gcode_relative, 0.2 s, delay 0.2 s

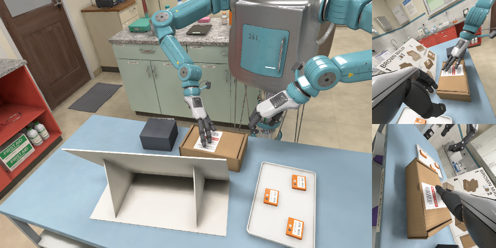R 506 -43 59, 23 -9 -97, 47 88 3, 29, tips 56 104 74, 27 143 97, 5 152 104. L 453 202 174, -14 -22 -97, -85 53 0, 40, tips 15 -19 124, 22 -74 125, 4 -74 125. Base. Camera 1012 477 676, -52 -59 -62, -69 72 -11

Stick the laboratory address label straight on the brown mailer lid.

T1 G91 G1 X0.1 Y-2.9 Z-13.3 A0.0 B0.0 C0.0 S27.2
T2 G91 G1 X0.0 Y0.0 Z0.0 A0.0 B0.0 C0.0 S40.0
